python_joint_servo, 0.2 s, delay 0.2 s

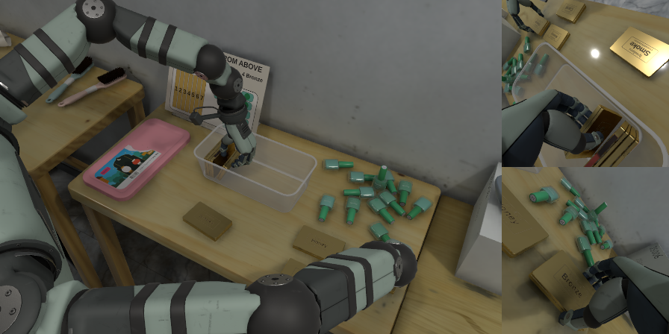R joints 104 37 41 66 15 -17 -70, 653 -284 14, 2 1 -100, 89 46 2, 54, tips 13 3 105, 18 70 105, 3 71 105, -10 70 102. L joints 114 17 51 79 50 -29 -87, 533 122 62, -20 38 -90, -39 81 43, 22, tips 13 -22 105, 18 -57 106, 3 -57 105, -11 -57 102. Torso joints 618. Base. Camera 180 -550 795, 37 60 -71, 85 -53 -1
right.servo_j([1.816, 0.645, 0.712, 1.149, 0.270, -0.301, -1.226])
right.gripper.move(0.054)
right.move_thumb(0.013, 0.003, 0.105)
right.move_index(0.018, 0.070, 0.105)
right.move_middle(0.003, 0.071, 0.105)
right.move_ring(-0.010, 0.070, 0.102)
left.servo_j([1.988, 0.290, 0.896, 1.378, 0.876, -0.505, -1.513])
left.gripper.move(0.022)
left.move_thumb(0.013, -0.022, 0.105)
left.move_index(0.018, -0.057, 0.106)
left.move_middle(0.003, -0.057, 0.105)
left.move_ring(-0.011, -0.057, 0.102)
torso.move(0.618)
base.move(0.000, 0.000, 0.000)

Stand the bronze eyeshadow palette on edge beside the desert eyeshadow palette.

right.servo_j([1.872, 0.656, 0.706, 1.183, 0.297, -0.309, -1.219])
right.gripper.move(0.040)
right.move_thumb(0.013, 0.027, 0.103)
right.move_index(0.018, 0.059, 0.104)
right.move_middle(0.003, 0.064, 0.104)
right.move_ring(-0.010, 0.068, 0.102)
left.servo_j([1.989, 0.038, 0.791, 1.152, 1.067, -0.670, -1.548])
